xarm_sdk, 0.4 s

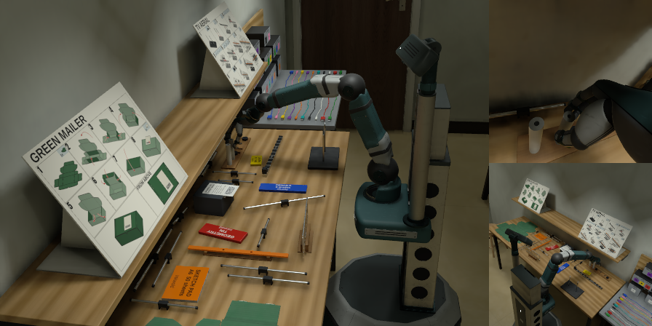R 672 -98 82, 28 32 -91, 75 -66 0, 32, tips 15 24 124, 21 70 126, 4 70 125. Base. Camera 88 1871 1025, 23 -86 -45, -97 -23 -7
arm.set_servo_cartesian([672.1, -97.8, 82.1, -179.9, -25.0, 48.5])
arm.set_gripper_position(280)
arm.move_thumb(15.1, 23.5, 124.4)
arm.move_index(21.1, 70.1, 125.6)
arm.move_middle(4.2, 70.1, 125.4)
base.move(0.0, 0.0, 0.0)

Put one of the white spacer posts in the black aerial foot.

arm.set_servo_cartesian([671.7, -98.5, 80.7, -179.8, -25.0, 48.6])
arm.set_gripper_position(189)
arm.move_thumb(15.1, 28.5, 124.4)
arm.move_index(21.1, 64.1, 125.6)
arm.move_middle(4.2, 65.1, 125.4)
